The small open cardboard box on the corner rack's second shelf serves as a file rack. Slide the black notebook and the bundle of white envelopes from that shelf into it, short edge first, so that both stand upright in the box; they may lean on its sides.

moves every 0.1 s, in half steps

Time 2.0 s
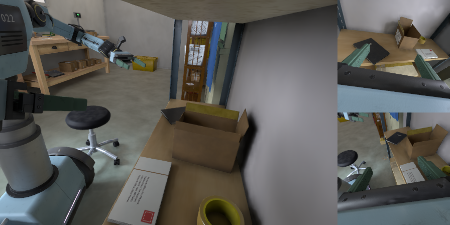C526 R453534322541539582591487460110e367553277 L465545462581526447447493416110e360517533

L500500500500500500486
L508506498501500502500
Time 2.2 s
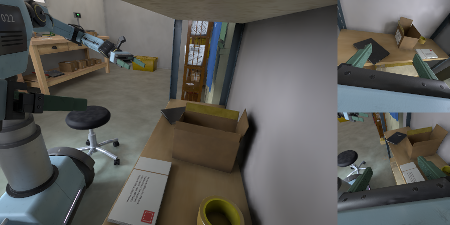C526 R453534322541539582591487460110e367553277 L465545462580526447447493416096e360517533

L523516496503500505500
L544530496504498511500
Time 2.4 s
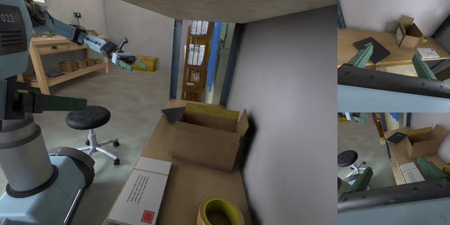C526 R453534322541539582591487460110e367553277 L468548461580529447447493415096e363518532

L562544493505496518500e565524482
L574554489508492523500e576538472
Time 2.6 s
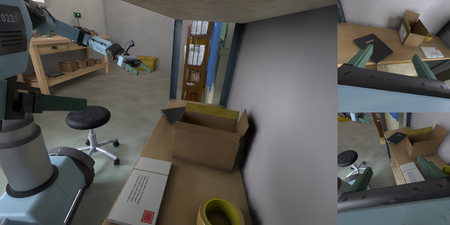C526 R453534322541539582591487460110e366553277 L476553460578536450449490414096e370520531

L579560490512490525500e582542462
L576560492515488526500e581536457
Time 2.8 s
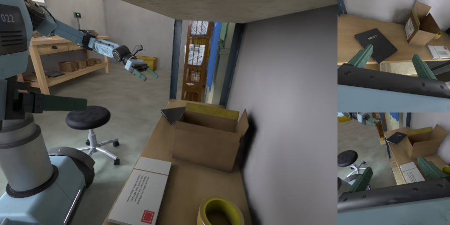C526 R453534322541539582591487460110e367553277 L485560459576546455454490412096e379525527

L569556496515484528500
L564554499515482528500
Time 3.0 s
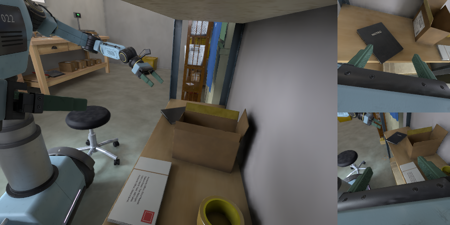C526 R453534322541539582591487460110e367553277 L492566458573557462460491409096e387528522

L561552498516480525500
L562554496514478522500
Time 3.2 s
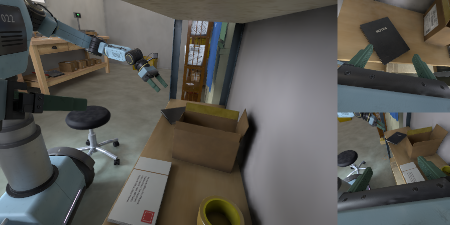C526 R453534322541539582591487460110e367553277 L499572458570566471468493406096e395531516

L564554492512478518500
L565554489511480517500
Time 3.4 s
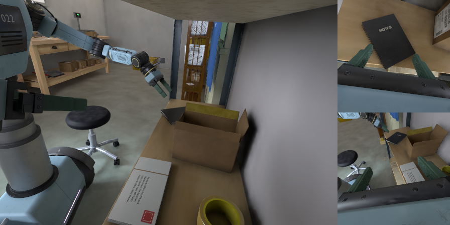C526 R453534322541539582591487460110e367553277 L506578457567572479475495403096e403533508

L567552488512480514500
L554544491510482510500
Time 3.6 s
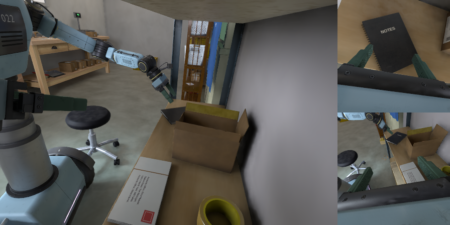C526 R453534322541539582591487460110e367553277 L513584455564576487482498402096e410534499

L539530492507486508500
L523518496503492505500
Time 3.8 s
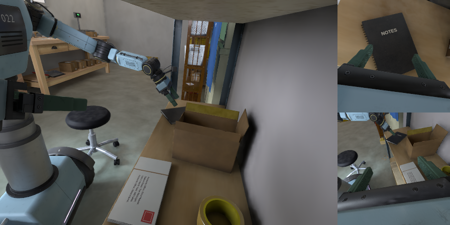C526 R453534322541539582591487460110e367553277 L517587455562578491487500401096e415535493

hold
hold
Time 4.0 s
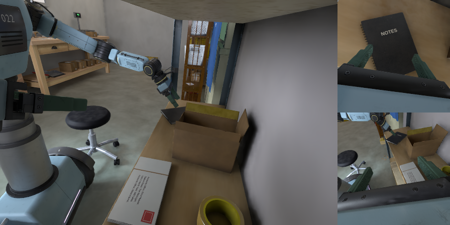C526 R453534322541539582591487460110e367553277 L517587454562578492487500401096e416535491

hold
L501502502
L507514501
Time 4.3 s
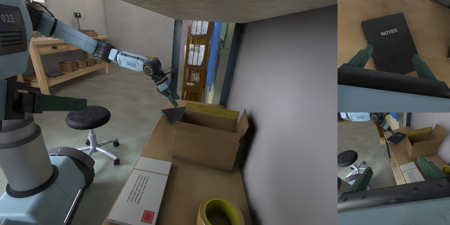C526 R453534322541539582591487460110e367553277 L517587455562578492487500401096e416535491

L515528498
L520540498
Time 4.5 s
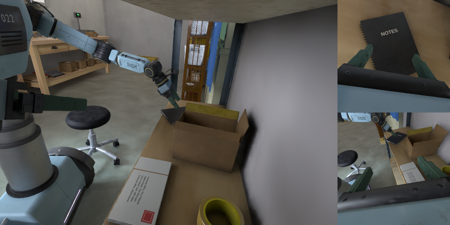C526 R453534322541539582591487460110e367553277 L519590455562578492487500401096e417535488

L521546497
L515542498
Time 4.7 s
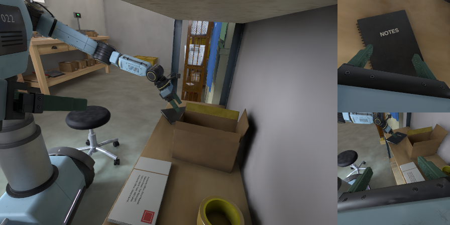C526 R453534322541539582591487460110e367553277 L521595454562578492487500401096e418536484

L508534498
L503528501
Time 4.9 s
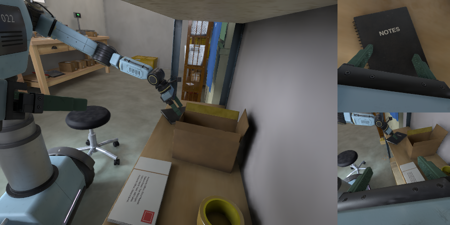C526 R453534322541539582591487460110e367553277 L522599454562578492487500401096e419537481

L500522500
L500518500500498500500
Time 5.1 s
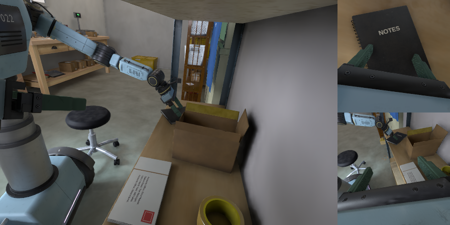C526 R452533322541539582591487460110e367553277 L522600454563577492487500401096e419537480

hold
hold
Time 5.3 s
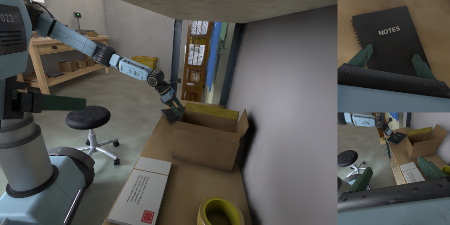C526 R452533322541539582591487460110e367553277 L522600454563577492488500401096e419538480

L484520504
L467520507
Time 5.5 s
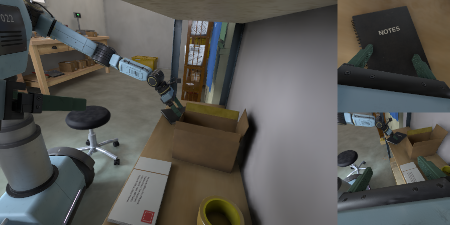C526 R453534322541539582591487460110e367553277 L522600454564576492487500401096e418538481

L448520513
L440520515
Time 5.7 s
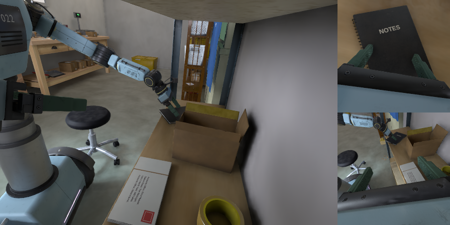C526 R452534322541539582591487460110e367553277 L518600455564576492487500401096e415540486

L444520515
L452520513
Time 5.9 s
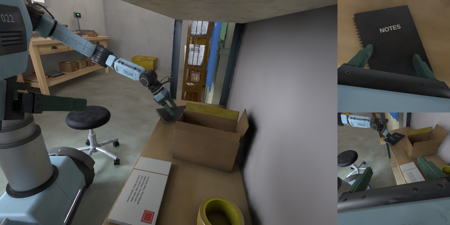C526 R453534322541539582591487460110e367553277 L513600456565576492487500401096e411541491

L466520509
hold
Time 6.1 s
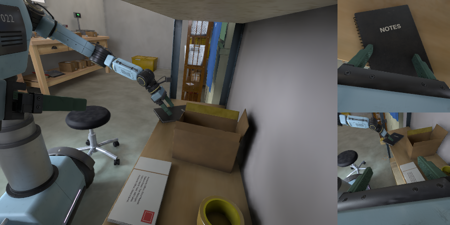C526 R452534322541539582591487460110e367553277 L510600456565576492487500401096e409541494

hold
hold
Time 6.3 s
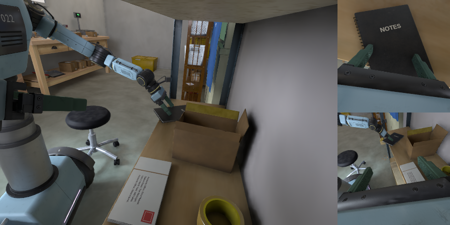C526 R453534322541539582591487460110e367553277 L510600456565576492487500401096e409541494

L489502504
L487484505501500506500
